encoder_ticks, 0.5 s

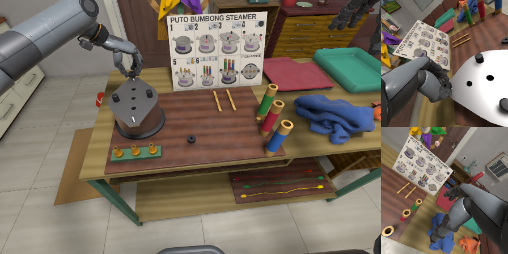R joints 50 121 -26 119 109 -66 29, 495 -382 1162, 0 0 -100, 100 0 0, 96, tips 17 -13 122, 29 106 123, 6 107 125, -18 107 121. L joints 76 53 -59 69 108 -67 -38, 703 172 958, 0 -1 -100, -42 91 -1, 21, tips 16 -26 123, 25 -62 125, 6 -65 124, -13 -57 121. Torso joints 576. Camera 127 -5 1326, 64 -4 -77, -6 -100 0
2621,3429,1749,3405,3293,1292,2381,96,17,-13,122,29,106,123,6,107,125,-18,107,121,2908,2648,1375,2827,3279,1284,1612,21,16,-26,123,25,-62,125,6,-65,124,-13,-57,121,576

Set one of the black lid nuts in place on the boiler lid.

2621,3428,1749,3405,3293,1292,2381,96,17,-13,122,29,106,124,6,107,125,-18,107,121,2898,2644,1374,2828,3275,1293,1607,6,19,-44,118,24,-49,121,6,-59,122,-14,-57,121,576
